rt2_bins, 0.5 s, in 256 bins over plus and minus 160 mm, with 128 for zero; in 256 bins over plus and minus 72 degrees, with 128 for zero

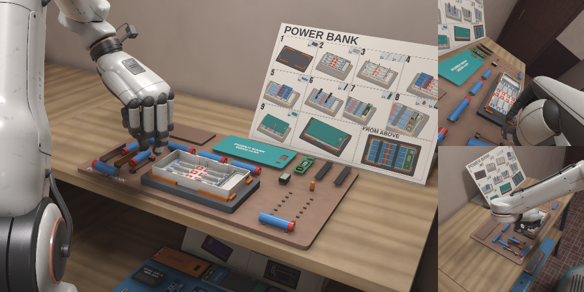R 556 73 75, -1 -5 -100, -25 -97 6, 2, tips 21 49 177, 22 84 178, 9 62 105, -14 57 94, -30 56 85. Camera -298 -366 527, 86 29 -43, 34 -94 4

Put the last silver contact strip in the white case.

0 147 200 116 125 129 128 251 128 128 128 128 128 128 128 128 128 128 128 128 128 128 128
